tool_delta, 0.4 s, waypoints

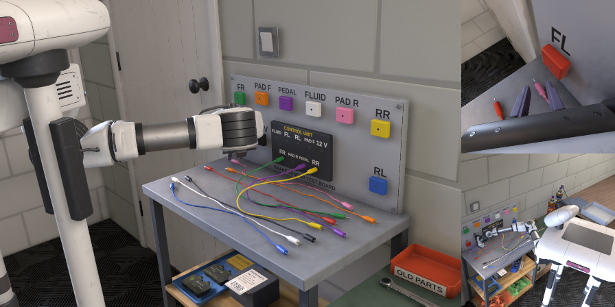R -24 540 1461, -17 71 69, 97 1 23, 31. Camera 572, -2 34 94, 100 7 0

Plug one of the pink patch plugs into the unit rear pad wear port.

R491501518496500504500
